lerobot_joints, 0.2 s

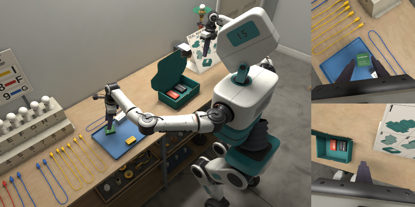R joints 110 52 -84 88 -70 105 -138, 473 -268 963, 1 18 -98, -1 -98 -18, 0. L joints 95 52 -90 62 -104 90 -109, 585 506 823, 13 24 -96, 88 -47 0, 64. Torso joints 203. Base. Camera -308 919 1858, 54 -48 -69, -71 -71 -6
{"right_j1.pos": 109.8, "right_j2.pos": 51.7, "right_j3.pos": -83.6, "right_j4.pos": 87.6, "right_j5.pos": -69.9, "right_j6.pos": 105.3, "right_j7.pos": -138.0, "right_grip.pos": 0, "left_j1.pos": 95.1, "left_j2.pos": 52.5, "left_j3.pos": -90.2, "left_j4.pos": 62.2, "left_j5.pos": -104.1, "left_j6.pos": 89.7, "left_j7.pos": -109.1, "left_grip.pos": 50, "t1.pos": 202.9, "forward.pos": 0.0, "left.pos": 0.0, "turn_left.pos": 0.0}

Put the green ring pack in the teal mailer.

{"right_j1.pos": 109.8, "right_j2.pos": 51.6, "right_j3.pos": -83.6, "right_j4.pos": 87.5, "right_j5.pos": -69.9, "right_j6.pos": 105.3, "right_j7.pos": -138.0, "right_grip.pos": 0, "left_j1.pos": 93.5, "left_j2.pos": 52.6, "left_j3.pos": -90.4, "left_j4.pos": 62.5, "left_j5.pos": -104.3, "left_j6.pos": 88.0, "left_j7.pos": -108.5, "left_grip.pos": 50, "t1.pos": 202.8, "forward.pos": 0.1, "left.pos": 0.0, "turn_left.pos": 0.0}
